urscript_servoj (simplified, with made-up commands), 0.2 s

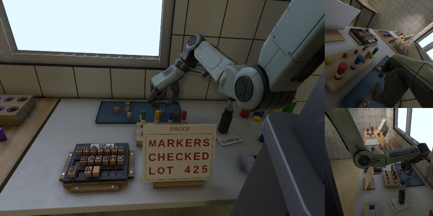R joints -28 12 83 37 -95 -92, 413 313 56, 3 2 -100, -54 84 1, 9, tips 23 36 129, 24 77 131, 8 52 89, -13 49 79. Torso joints 730. Base. Camera -239 199 470, 83 14 -54, 22 -97 8
servoj([-0.4819, 0.2041, 1.4532, 0.6545, -1.6653, -1.6084])
rq_move(235)
set_thumb([0.023, 0.036, 0.129])
set_index([0.024, 0.077, 0.131])
set_middle([0.008, 0.052, 0.089])
set_ring([-0.013, 0.049, 0.079])
set_torso([0.730])
set_base([0.000, 0.000, 0.0000])

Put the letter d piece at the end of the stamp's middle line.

servoj([-0.3734, 0.1813, 1.4428, 0.6473, -1.6101, -1.5461])
rq_move(234)
set_base([0.000, 0.000, -0.0002])
